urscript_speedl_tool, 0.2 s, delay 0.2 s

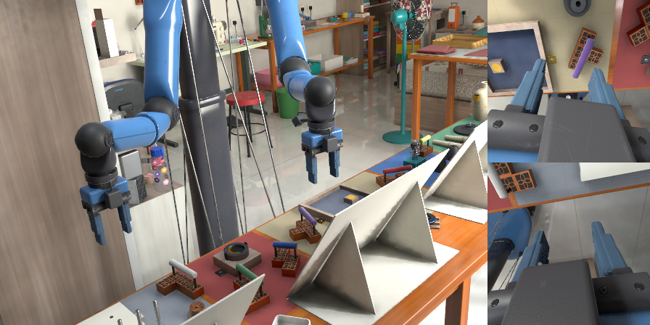R -349 542 1013, -1 100 0, -74 0 -67, 56. L 158 537 1221, 0 100 1, -90 1 -43, 56. Base. Camera 1501, -4 37 93, 100 10 0

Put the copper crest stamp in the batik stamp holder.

speedl(in_tool([0.135, -0.180, 0.101, -0.03, 0.02, -0.04]), a=5) # right
rq_move(103) # right
speedl(in_tool([-0.044, 0.072, 0.166, 0.02, -0.02, 0.26]), a=5) # left
rq_move(103) # left
set_base([0.000, 0.000, 0.00])
